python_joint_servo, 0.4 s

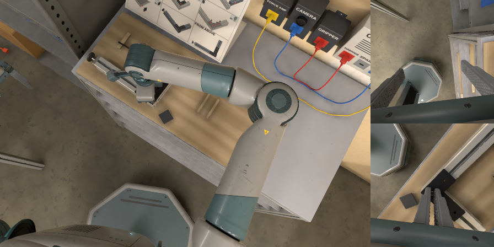R joints 92 21 -89 106 -88 91 166, 548 -32 915, 0 0 -100, 99 15 0, 8. L joints 91 64 -63 131 -71 111 -45, 421 332 1040, 0 0 -100, 91 -42 0, 128. Torso joints 641. Base. Camera 240 -182 1867, 24 2 -97, 15 -99 1
right.servo_j([1.599, 0.374, -1.553, 1.852, -1.539, 1.588, 2.902])
right.gripper.move(0.008)
left.servo_j([1.581, 1.121, -1.096, 2.282, -1.237, 1.929, -0.786])
left.gripper.move(0.128)
torso.move(0.641)
base.move(0.000, 0.000, 0.000)

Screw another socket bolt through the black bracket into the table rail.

right.servo_j([1.601, 0.372, -1.553, 1.850, -1.536, 1.590, 2.902])
right.gripper.move(0.022)
